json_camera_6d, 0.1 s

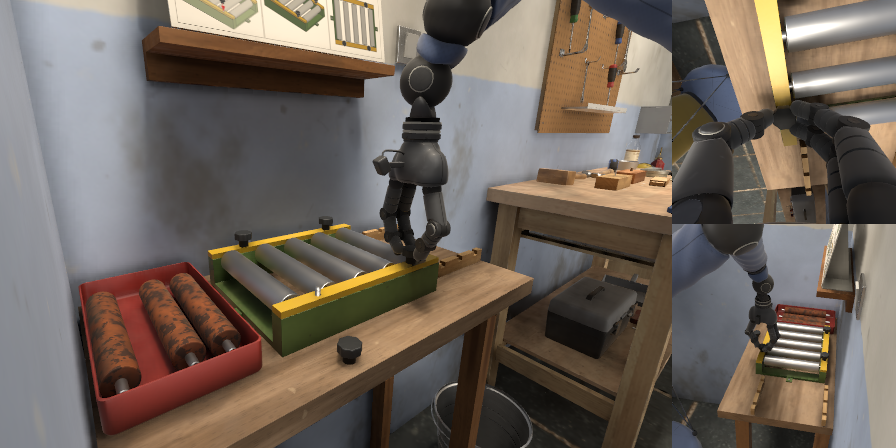R 131 38 600, -2 96 28, -43 -26 87, 19, tips 0 -23 175, 15 17 176, -15 19 176. Base. Camera 298, 2 -96 -27
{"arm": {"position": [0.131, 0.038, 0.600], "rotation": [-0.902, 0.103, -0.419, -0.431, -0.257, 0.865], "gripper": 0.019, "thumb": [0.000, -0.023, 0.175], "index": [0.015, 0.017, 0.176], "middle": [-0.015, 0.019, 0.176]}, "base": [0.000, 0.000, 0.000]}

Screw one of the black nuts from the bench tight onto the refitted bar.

{"arm": {"position": [0.130, 0.037, 0.602], "rotation": [-1.000, -0.015, -0.013, -0.009, -0.274, 0.962], "gripper": 0.004, "thumb": [0.000, 0.004, 0.164], "index": [0.015, 0.002, 0.170], "middle": [-0.015, 0.003, 0.170]}, "base": [0.000, 0.000, 0.000]}
